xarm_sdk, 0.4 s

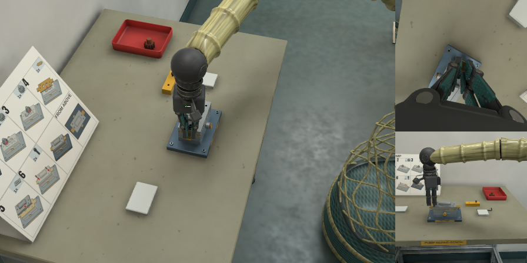R 876 143 94, 0 -1 -100, 99 -14 0, 9. Camera 931 1039 1132, -6 -65 -76, -100 8 0
arm.set_servo_cartesian([876.4, 142.6, 94.4, 179.9, 0.3, 82.1])
arm.set_gripper_position(68)

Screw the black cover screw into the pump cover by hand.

arm.set_servo_cartesian([890.9, 131.0, 93.7, 179.9, 0.1, 29.0])
arm.set_gripper_position(0)
